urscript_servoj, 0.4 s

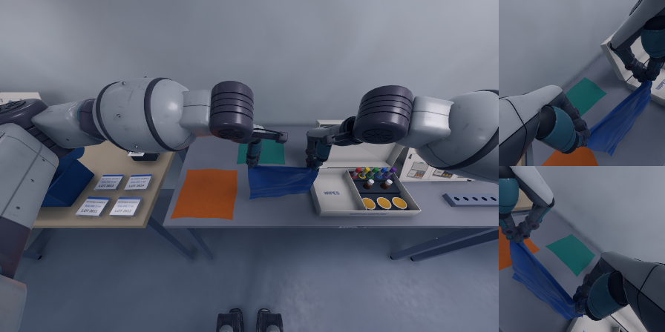R joints 93 70 -83 139 61 -75 60, 493 -211 257, -11 -2 -99, 97 21 -11, 0, tips 20 48 154, 32 61 155, 6 60 154. L joints 91 37 -81 134 55 -93 80, 493 -11 267, -9 2 -100, -97 23 10, 0, tips 19 -51 153, 30 -59 154, 7 -62 155. Torso joints 547. Base. Head 0 50. Camera 134 0 672, 64 0 -77, 0 -100 0
servoj([1.6239, 1.2271, -1.4563, 2.4308, 1.0580, -1.3026, 1.0415]) # right
rq_move(255) # right
set_thumb([0.020, 0.048, 0.154]) # right
set_index([0.032, 0.061, 0.155]) # right
set_middle([0.006, 0.060, 0.154]) # right
servoj([1.5956, 0.6449, -1.4128, 2.3449, 0.9546, -1.6215, 1.3942]) # left
rq_move(255) # left
set_thumb([0.019, -0.051, 0.153]) # left
set_index([0.030, -0.059, 0.154]) # left
set_middle([0.007, -0.062, 0.155]) # left
set_torso([0.547])
set_base([0.000, 0.000, 0.0000])
set_head([-0.0003, 0.8731])

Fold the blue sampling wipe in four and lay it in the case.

set_thumb([0.025, 0.081, 0.140]) # right
set_index([0.028, 0.041, 0.146]) # right
set_middle([0.007, 0.051, 0.149]) # right
set_thumb([0.025, -0.081, 0.141]) # left
set_index([0.028, -0.042, 0.145]) # left
set_middle([0.007, -0.051, 0.149]) # left
set_base([0.000, 0.000, -0.0001])
set_head([-0.0016, 0.8731])
